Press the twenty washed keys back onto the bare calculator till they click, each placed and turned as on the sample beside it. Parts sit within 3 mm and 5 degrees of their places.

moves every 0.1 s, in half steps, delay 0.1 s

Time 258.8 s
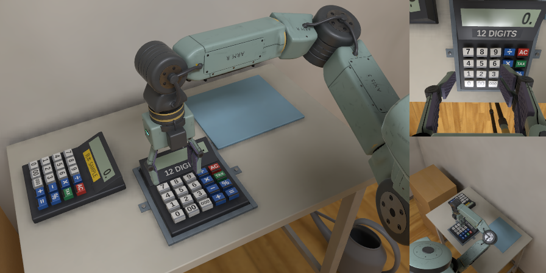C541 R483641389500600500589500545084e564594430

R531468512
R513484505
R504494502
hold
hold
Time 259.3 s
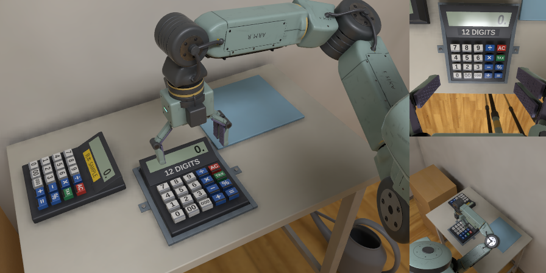C541 R488635391500600500589500545120e568593430

hold
hold
hold
hold
hold
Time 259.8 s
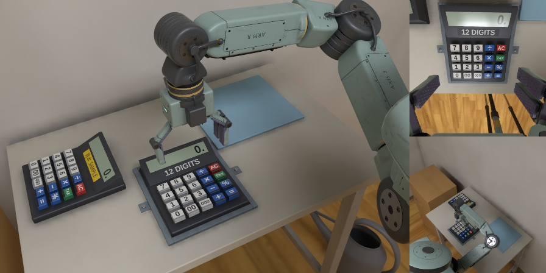C541 R488635392500600500589500545120e568593430

hold
hold
hold
hold
hold
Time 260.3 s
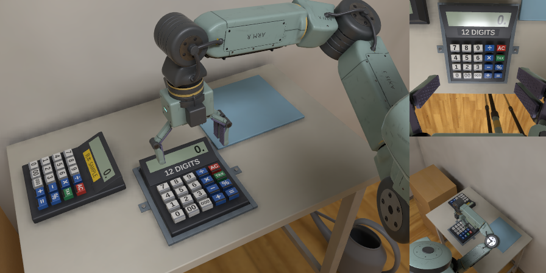C541 R488635392500600500589500545120e568593430

done
